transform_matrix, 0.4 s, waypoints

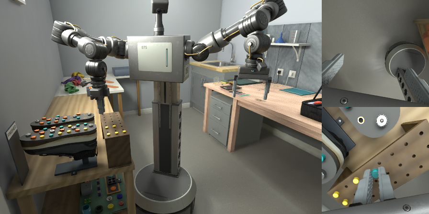R 484 -152 225, 0 1 -100, -97 -25 0, 12. L 366 516 328, 0 0 -100, 0 -100 0, 110. Base. Camera 1236 421 569, -89 -31 -34, -33 95 -1
right matrix: 0.251 -0.968 0.001 0.484 -0.968 -0.251 0.006 -0.152 -0.005 -0.003 -1.000 0.225; gripper: 0.012
left matrix: 1.000 0.000 0.000 0.366 0.000 -1.000 -0.001 0.516 0.000 0.001 -1.000 0.328; gripper: 0.110
base: 0.000 0.000 0.000

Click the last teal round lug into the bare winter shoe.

right matrix: 0.250 -0.968 0.003 0.509 -0.968 -0.250 0.003 -0.232 -0.002 -0.003 -1.000 0.223; gripper: 0.000
left matrix: 1.000 0.000 0.000 0.366 0.000 -1.000 0.000 0.516 0.000 0.000 -1.000 0.328
